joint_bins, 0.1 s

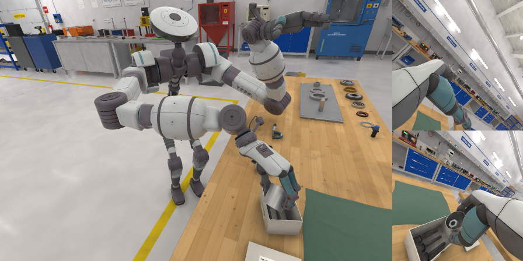R joints 123 25 -88 78 -131 55 -121, 999 1 133, 27 9 -96, 95 12 28, 51, tips 21 21 153, 31 92 154, 6 92 154. L joints 93 31 -16 129 8 -91 107, 747 229 532, 88 -46 -7, -46 -86 -22, 119, tips 21 13 152, 30 -130 154, 6 -130 154. Torso joints 349. Camera 1308 -348 622, -80 29 -52, 37 93 -6

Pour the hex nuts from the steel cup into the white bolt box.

131 124 123 125 126 130 119 77 128 128 128 128 128 128 128 128 128 128 128 128 128 128 128 128 255 128 128 128 128 128 128 128 128 128 128
